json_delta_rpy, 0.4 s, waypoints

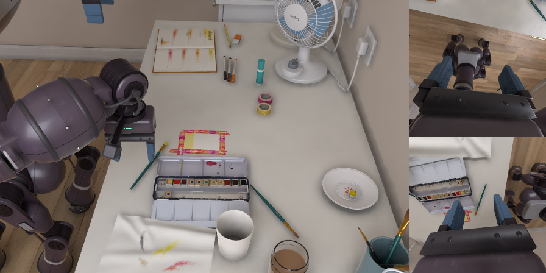R 584 -373 885, 0 -1 -100, -100 -7 0, 60. L 458 -42 1045, 0 0 -100, 0 -100 0, 94. Camera 767 -985 1485, -4 74 -67, 100 6 0

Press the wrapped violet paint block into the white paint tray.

{"done": true}
